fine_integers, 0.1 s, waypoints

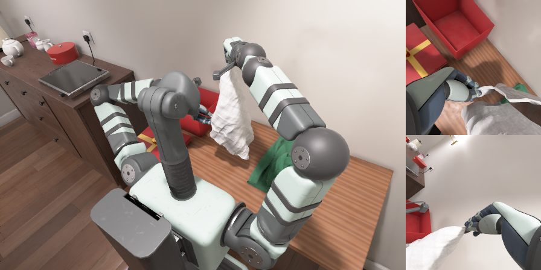R 429 91 473, 42 39 -82, 53 63 57, 0, tips 11 39 105, 18 41 105, 4 43 107, -10 38 103. L 429 178 206, 41 -75 -52, -26 -64 72, 0, tips 12 -37 104, 18 -42 105, 4 -38 106, -10 -38 103. Base. Camera -204 -329 863, 54 50 -67, 59 -80 -11
42925,9059,47275,9795,25882,7857,0,1103,3864,10466,1787,4106,10516,361,4273,10686,-1047,3849,10250,42913,17756,20625,21794,-749,6238,0,1240,-3739,10410,1795,-4196,10535,367,-3838,10555,-1023,-3782,10262,0,0,0

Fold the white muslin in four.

42835,9080,47300,9798,25879,7865,39,1765,7144,8632,1556,2210,9508,447,2943,9967,-1046,3923,10170,42885,17775,20648,21800,-747,6239,0,1714,-6716,8659,1566,-2428,9636,418,-2837,9965,-1023,-3775,10261,14,7,-1
